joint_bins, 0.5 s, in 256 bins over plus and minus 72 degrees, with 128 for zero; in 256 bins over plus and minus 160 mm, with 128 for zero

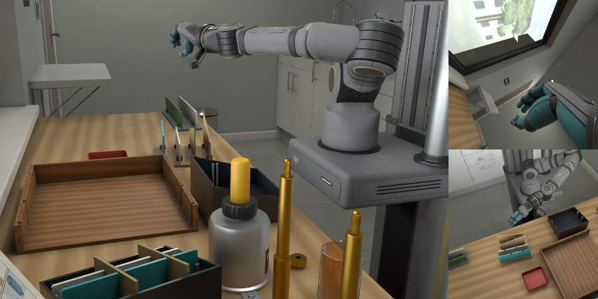R joints -72 71 -103 130 -35 11 86, 428 -226 297, 12 -80 -58, 41 -50 76, 17, tips 13 25 105, 18 54 105, 3 54 105. Torso joints 537. Base. Camera 666 964 401, -28 -92 -29, -96 29 1

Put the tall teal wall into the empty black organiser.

130 68 127 119 95 118 87 54 128 128 128 128 128 128 128 128 128 128 128 128 128
